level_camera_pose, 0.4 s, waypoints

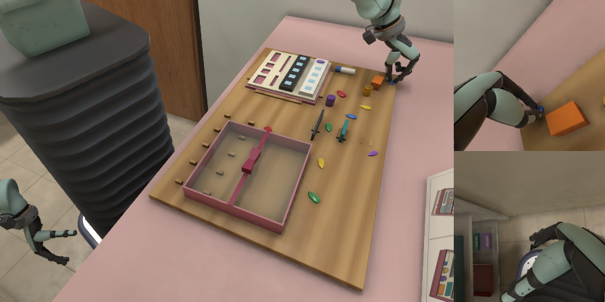R -427 704 312, 88 47 -3, -44 80 -41, 81, tips 13 -10 103, 18 89 104, 3 90 105. L 417 427 631, 0 100 0, -93 0 36, 0, tips 13 -32 104, 13 -47 105, 6 -36 63. Base. Camera 1255, -2 74 67, 100 2 0
R393676328588547497456580459081t500500500i500500500m500500500 L604607408500600500407500536000t500500500i500500500m500500500 B500500500

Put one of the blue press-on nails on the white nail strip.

L604607408500600500408500539000t500499500i500499501m500500499
